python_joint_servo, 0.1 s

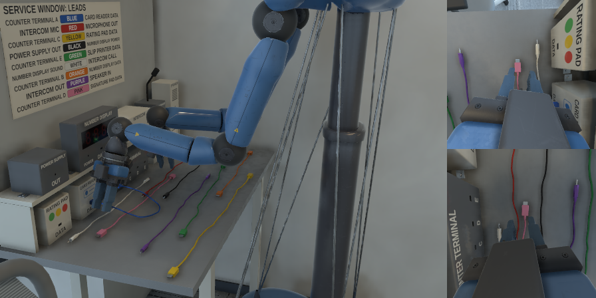R joints -31 18 80 -24 -108 109, 492 -69 70, 4 -42 -90, -99 -11 0, 29. L joints 4 12 91 -23 -93 65, 534 338 84, 12 41 -90, 96 -29 0, 29. Torso joints 734. Base. Camera -77 1392 655, 22 -92 -32, -97 -24 1
right.servo_j([-0.540, 0.319, 1.390, -0.418, -1.880, 1.907])
right.gripper.move(0.029)
left.servo_j([0.073, 0.204, 1.597, -0.409, -1.628, 1.141])
left.gripper.move(0.029)
torso.move(0.734)
base.move(0.000, 0.000, 0.000)

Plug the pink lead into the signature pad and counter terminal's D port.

right.servo_j([-0.495, 0.321, 1.373, -0.396, -1.911, 2.021])
left.servo_j([0.088, 0.245, 1.531, -0.424, -1.663, 1.261])
